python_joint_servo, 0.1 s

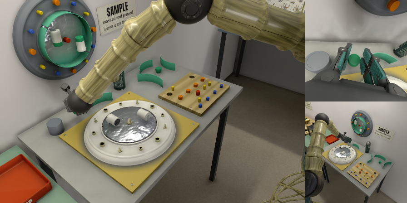R joints 115 -10 -6 73 -76 -40 -56, 1009 -304 75, 47 -67 -58, -81 -58 2, 34. Torso joints 629. Base. Camera 577 495 691, 9 -80 -59, -100 -9 -3
arm.servo_j([2.002, -0.170, -0.097, 1.278, -1.320, -0.690, -0.984])
arm.gripper.move(0.034)
torso.move(0.629)
base.move(0.000, 0.000, 0.000)

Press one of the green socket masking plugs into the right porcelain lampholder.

arm.servo_j([2.121, -0.031, 0.036, 1.357, -1.162, -0.647, -1.277])
arm.gripper.move(0.000)
